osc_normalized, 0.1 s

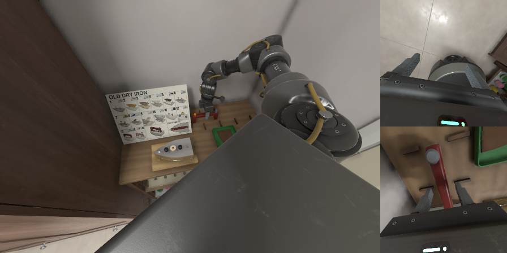R 475 -484 868, 0 0 -100, -88 47 0, 56. L -58 452 487, 0 0 -100, 93 -36 0, 110. Base. Head -40 55. Camera 105 -46 1527, 44 -37 -82, -64 -77 0

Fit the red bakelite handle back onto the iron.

[-0.001, 0.000, -0.026, 0.000, 0.000, 0.000, -0.01, 0.000, 0.000, 0.000, 0.000, 0.000, 0.000, -1.00, 0.000, 0.000, 0.000, 0.000, 0.000]
